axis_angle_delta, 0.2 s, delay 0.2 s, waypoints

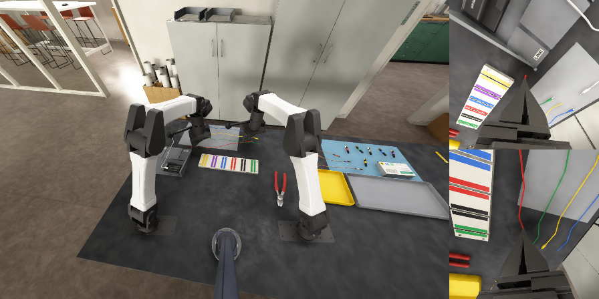R 468 -77 67, 5 1 -100, 93 35 5, 0. L 423 185 66, 0 -1 -100, 95 30 0, 0. Camera -83 3 641, 64 3 -76, 4 -100 0

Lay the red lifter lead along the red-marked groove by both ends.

right position: 0.4 1.0 0.4; rotation: -0.04 -0.12 0.99 20.7
left position: -9.9 -3.4 1.0; rotation: -0.05 0.01 1.00 21.4
